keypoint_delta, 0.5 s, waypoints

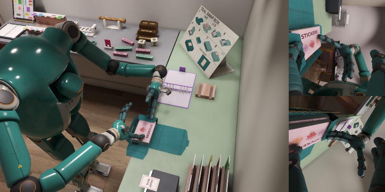R -88 894 685, 55 38 75, -38 -69 62, 126, tips 0 -81 142, 12 81 143, -12 81 143. L -24 871 733, -28 17 -94, -4 -98 -17, 126, tips 0 80 143, 12 -77 145, -12 -77 145. Base. Camera 989, -4 73 69, 100 5 0

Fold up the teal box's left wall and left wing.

R500508498496503502502498500t500487492i500500500m500500500 L534463473496542487508530530t500500500i500498499m500498500 B500500500
